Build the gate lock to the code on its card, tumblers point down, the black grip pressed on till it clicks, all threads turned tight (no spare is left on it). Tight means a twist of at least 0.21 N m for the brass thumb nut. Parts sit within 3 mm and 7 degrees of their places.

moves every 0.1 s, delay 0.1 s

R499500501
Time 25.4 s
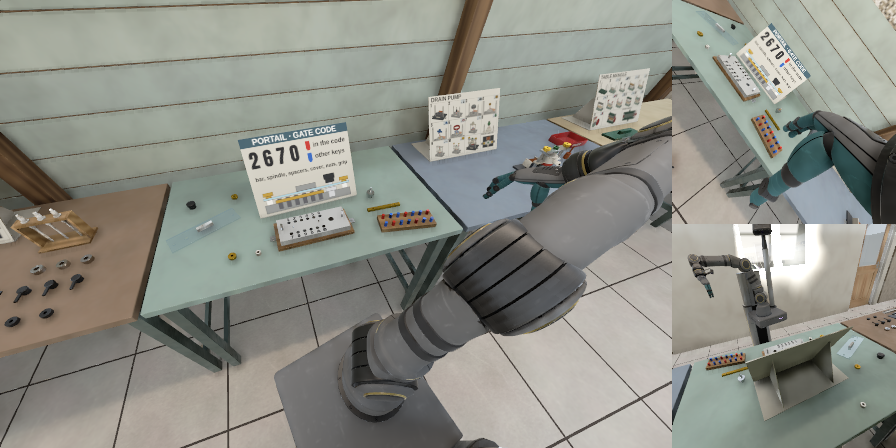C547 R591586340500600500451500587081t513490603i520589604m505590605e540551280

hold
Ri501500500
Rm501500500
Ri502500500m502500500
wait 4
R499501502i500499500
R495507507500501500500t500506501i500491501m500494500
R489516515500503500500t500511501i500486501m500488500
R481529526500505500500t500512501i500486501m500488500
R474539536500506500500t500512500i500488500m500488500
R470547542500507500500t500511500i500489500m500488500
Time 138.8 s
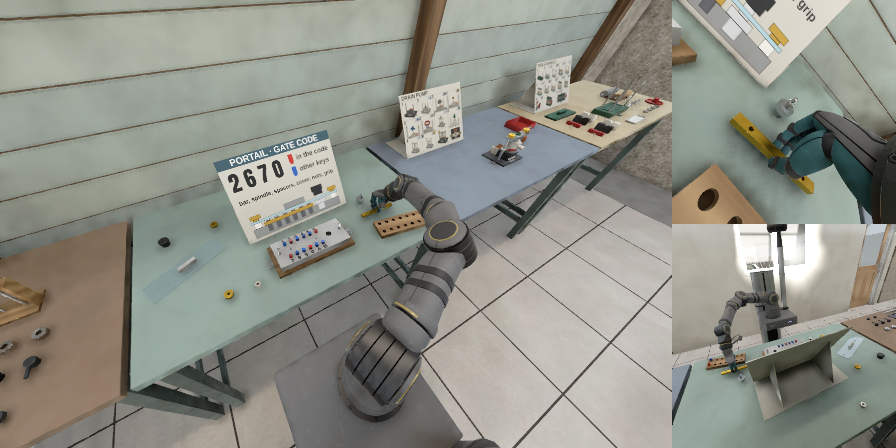C548 R541663423500600500454500589009t513529604i521550606m505550605e559597325

R454456485e493461489
R442469480500499500500e489462490
R434482477
R432492473500498500500
R432497468
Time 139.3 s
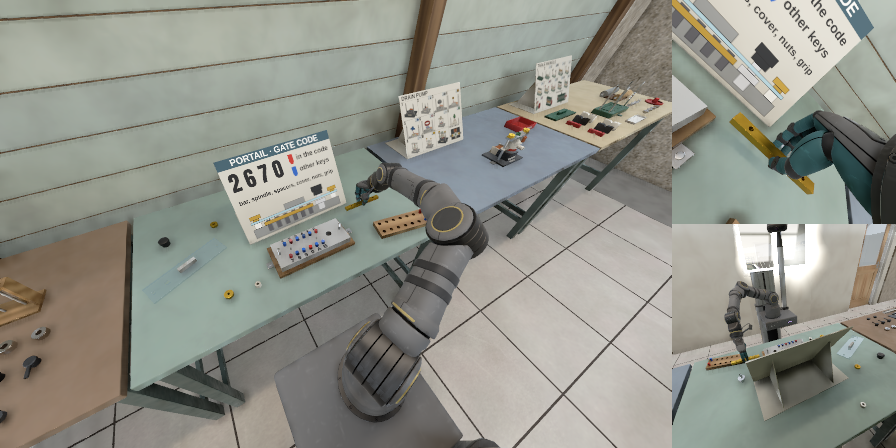C548 R520651416500600500454500589009t513529604i521550606m505550605e554582322

R434499462
R437499457
R441499453500499500500
R444500450
R446500448499498500500
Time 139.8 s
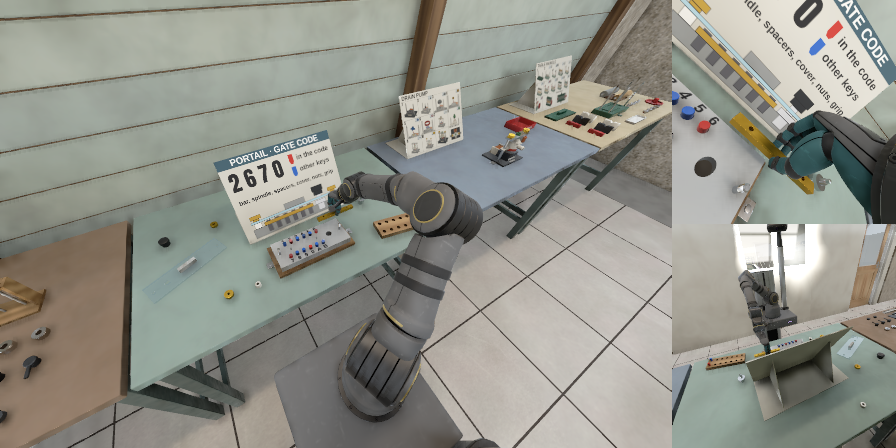C548 R495651400501600501453500588009t513529604i521550606m505550605e541567317

R447500446
R450503447
R454506450
R463510459
R474512471
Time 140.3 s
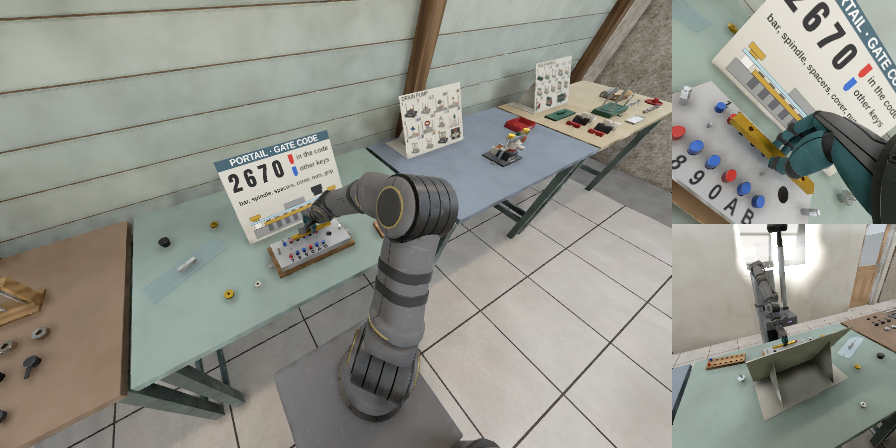C547 R476653380501600500451500587009t513529604i521550606m505550605e523556308

R485511484
R493507493
hold
hold
R500500500
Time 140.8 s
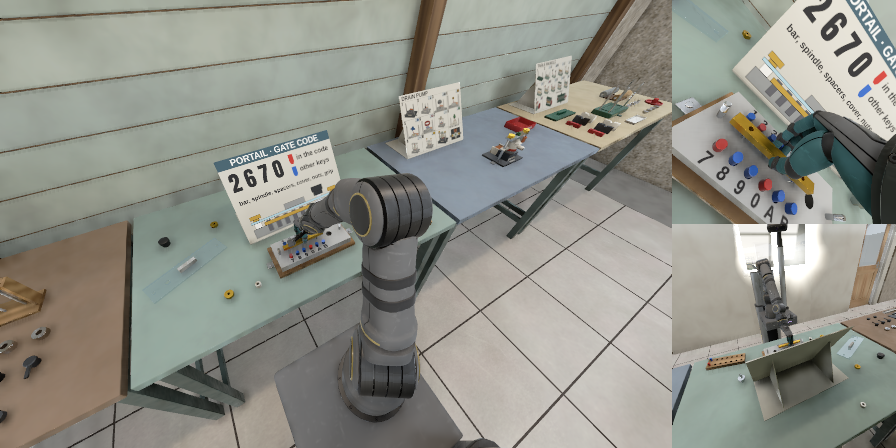C547 R472656376500600500451500587009t513529604i521550606m505550605e517555306

hold
hold
hold
R501502500501500502500
R502504500502500503500
R502506500502500503500
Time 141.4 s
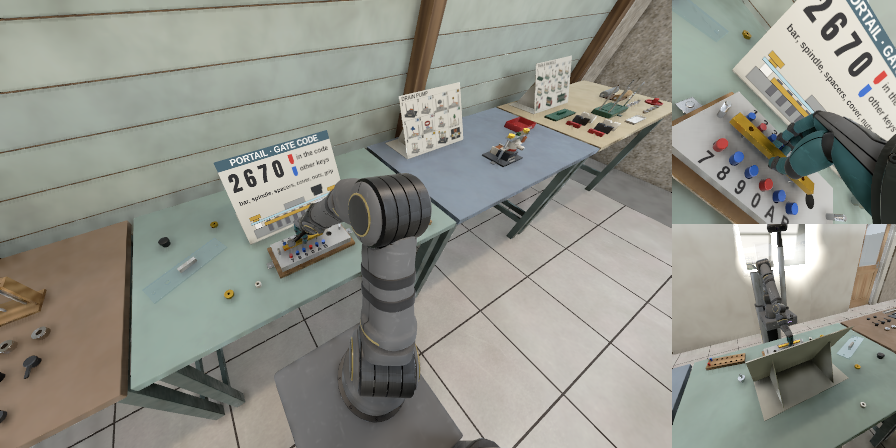C548 R473657376499600500451499587009t513529604i521550606m505550605e516555306

R501507500
R500508500
R500508500
R500507501
hold
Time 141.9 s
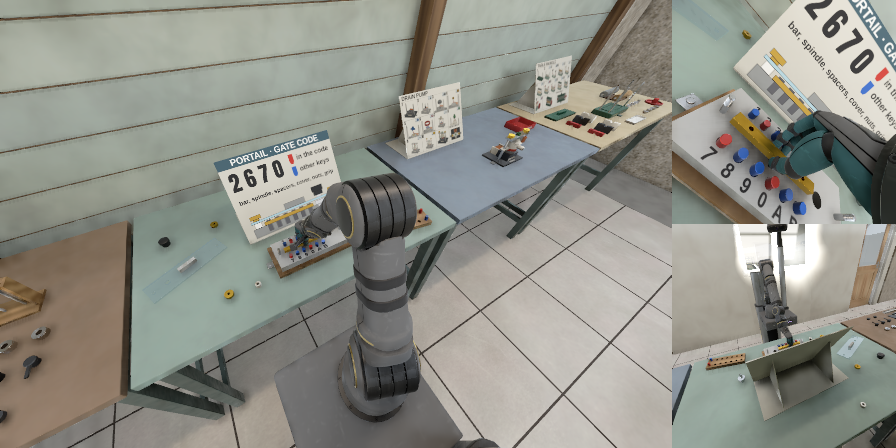C547 R473660376498600502451497587009t513528604i521550606m505550605e512556306

R501503501
R500500501500500500500
Rm500493497
hold
hold
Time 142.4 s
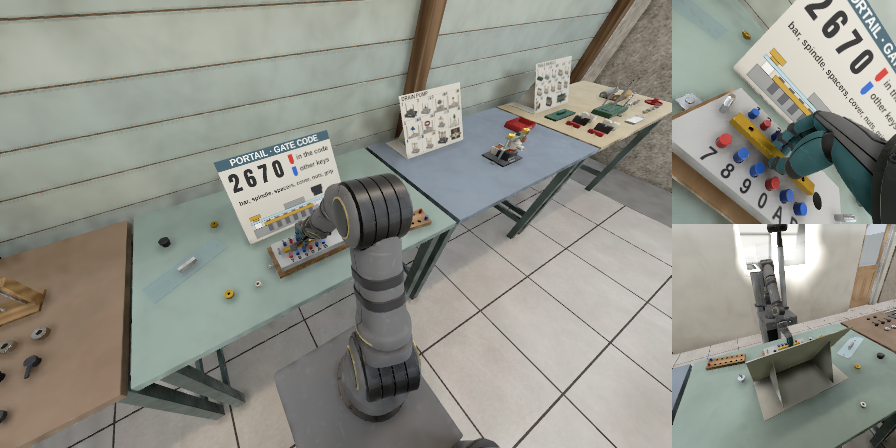C547 R473660376497600502451497587009t513528604i521550606m506550605e511556306

hold
hold
R501499500t502516495m499493497
Rt501507498i499496499m500497499
Rt500499500i500501500m500501500
Ri500501500
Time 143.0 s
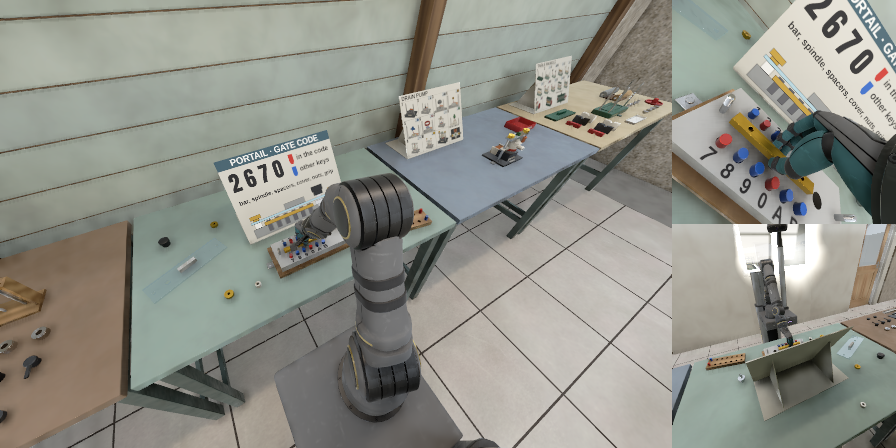C547 R473659376497600502451497587010t513528605i521550606m506550606e512555306

Rt500499500i500502500m500502500
R500498501t500498500i500502500m500502500
R500492501t500496500i500504500m500504500
R502486502t500495500i500505500m500504500
R510481511499501500500t500497500i499504500
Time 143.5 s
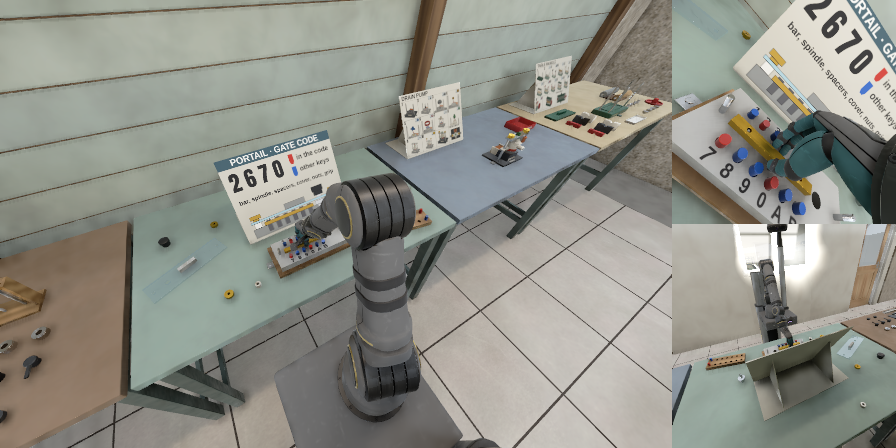C547 R473658376497600502451497587017t513524605i521554606m506554606e514555306

R520478522499502500500t500499500
R532480537499508500500
R541484547500513500500e528510514
R547490553500516500500i500499500
R551494556499516499500
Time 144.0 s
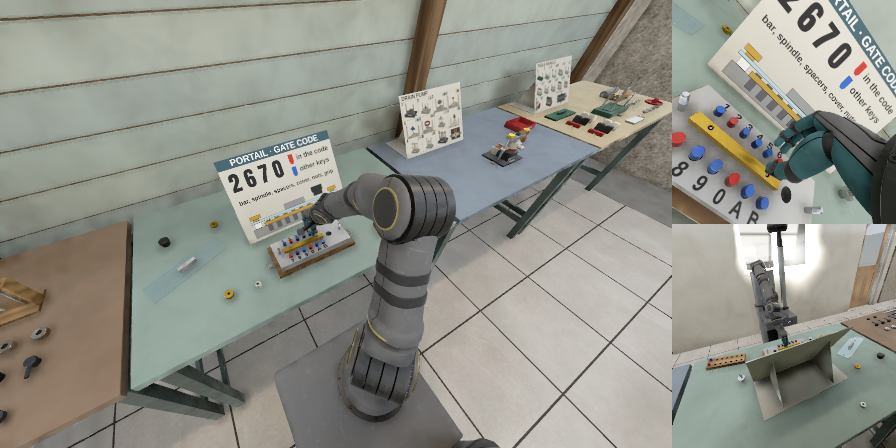C547 R482651387498600501459498591022t513522605i520557606m506556606e527558310

R552496558499515499500
R553497558499515499500
R552498558500515499500
R552498558500515499500
R552498558500515499500
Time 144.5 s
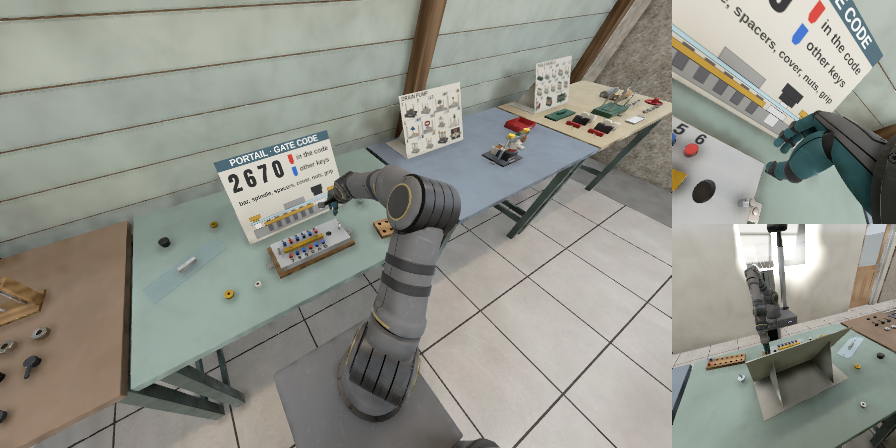C548 R502650409499600500478500598021t513522605i520556606m506556606e535567320

R552498557500516499500
R548499554500515499500
R543500549500514499500
R534503538500510499500
R524505527
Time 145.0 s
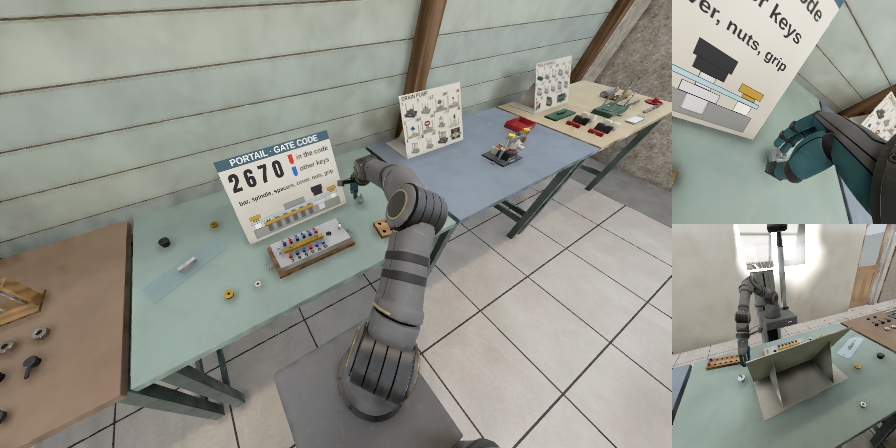C548 R521650430500600499498501600021t513522605i520556606m506556606e536582331

R514504516
hold
hold
hold
hold
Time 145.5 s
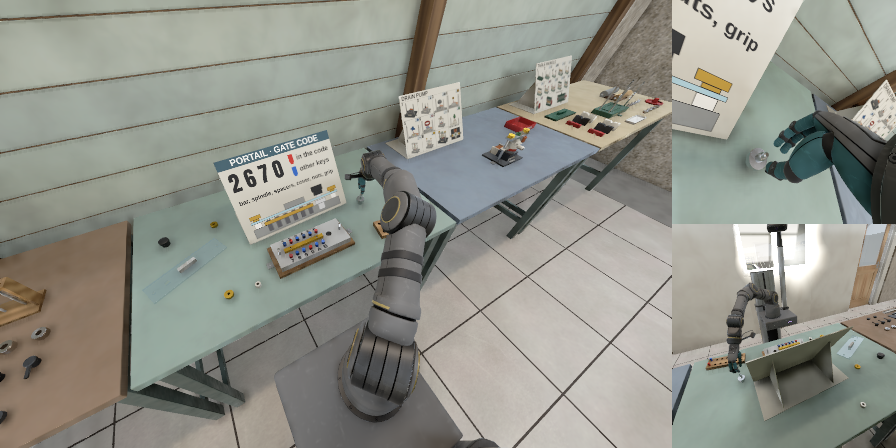C548 R526651435500600499501501600021t513522605i520556606m506556606e536587333

R499505504501500500500t500499500i500501500m499501500
R499511507t500494500i500507500m499507500
R499517507t500488500i500512500m500512500
R499519505501500500500i500511500
R499520502i500507499
R499520501m500503499
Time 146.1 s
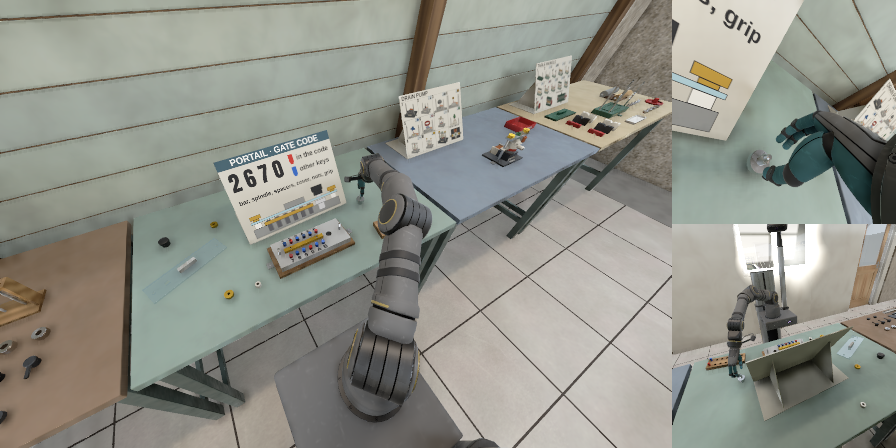C548 R526656437500600500501500600042t512512605i520567606m506567606e535591335

R499521500
R500520500
R500518500
R500516500e502509502
Re503507501
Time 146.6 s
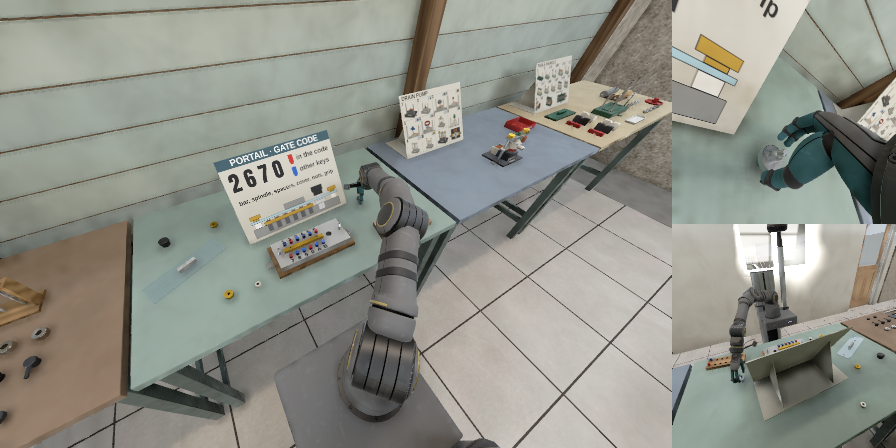C548 R526664437500600500501500600046t512510605i520568605m506569605e535594336

R500505500
hold
hold
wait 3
Rt500506499i500495500m500495500
hold
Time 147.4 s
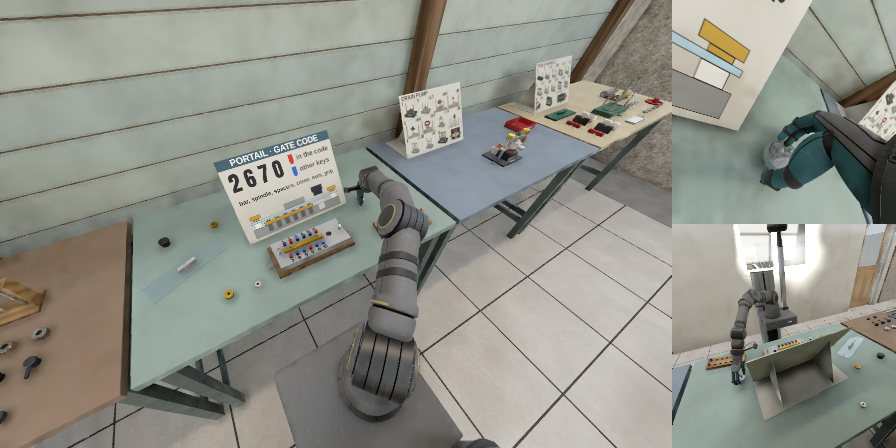C548 R526665437500600500501500600046t512510605i520568605m506569605e536595337

Rt500506500i500495500
Rt500504500i500496500m500495500
Rt500503500i500496500m500496500
Rt500504500i500496500m500496500
Ri500496500m500496500
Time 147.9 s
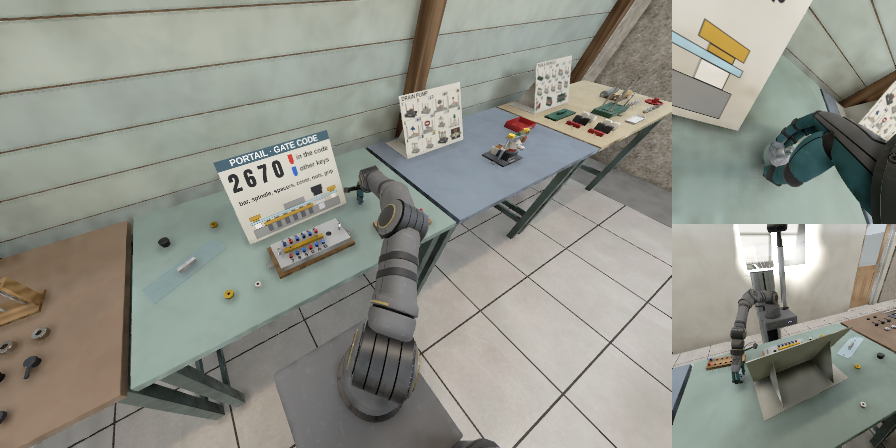C548 R526665437500600500501500600031t513517604i520561605m506561605e536595337

Rt500499500i500501500m499500500
Rt500505499i500498499m500498499
Rt501510498i499496499m500496499
Rt501514497i499494499m500494498
Rt501512497
R500495500t501513497i499493499m500493498
R500486500
